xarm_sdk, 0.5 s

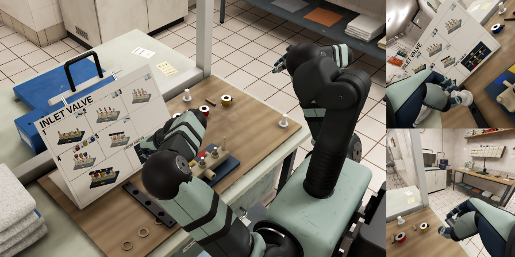R 383 -440 273, 67 22 -71, 33 -94 1, 14, tips 13 21 105, 13 58 106, 5 37 62, -8 34 55. L 497 51 180, 0 0 -100, -100 5 0, 12, tips 13 -25 104, 20 -48 106, 5 -50 106, -8 -35 49. Camera -71 648 1060, 43 -59 -68, -81 -59 0
right.set_servo_cartesian([383.0, -439.8, 273.1, 179.0, -44.7, 20.0])
right.set_gripper_position(144)
right.move_thumb(12.8, 21.0, 104.7)
right.move_index(13.0, 58.0, 105.9)
right.move_middle(5.2, 36.5, 62.4)
right.move_ring(-8.0, 33.9, 55.0)
left.set_servo_cartesian([497.0, 51.0, 179.9, 179.8, 0.2, -92.9])
left.set_gripper_position(121)
left.move_thumb(12.7, -24.7, 104.3)
left.move_index(19.7, -47.6, 105.5)
left.move_middle(5.5, -50.0, 105.6)
left.move_ring(-8.4, -34.7, 48.9)

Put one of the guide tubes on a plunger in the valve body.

right.set_servo_cartesian([383.3, -440.7, 272.7, 179.0, -44.6, 20.0])
right.set_gripper_position(148)
right.move_thumb(12.9, 20.8, 104.7)
right.move_index(12.9, 57.8, 105.9)
right.move_middle(5.1, 36.6, 62.6)
right.move_ring(-8.0, 33.9, 55.1)
left.set_servo_cartesian([449.0, -34.7, 177.0, 179.8, 0.5, -89.0])
left.set_gripper_position(0)
left.move_thumb(13.6, -32.0, 102.7)
left.move_index(18.9, -43.8, 104.3)
left.move_middle(5.3, -46.2, 104.1)
